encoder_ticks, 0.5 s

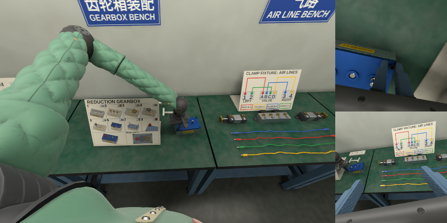R joints -14 47 68 135 -81 92 -10, 421 -584 1373, 77 40 -50, 46 -89 1, 110. L joints 95 31 -129 112 -102 55 -71, 635 97 890, 0 1 -100, -42 91 1, 14. Torso joints 832. Base. Head 16 47. Camera 137 17 1591, 65 19 -74, 28 -96 -1
1894,2585,2827,3586,1126,3094,1939,110,3124,2400,579,3328,886,2674,1240,14,832,0,0,2048,2230,2583

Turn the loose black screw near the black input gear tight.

1893,2581,2826,3586,1124,3094,1936,110,3070,2433,646,3327,859,2724,1970,14,834,0,0,2048,2229,2583
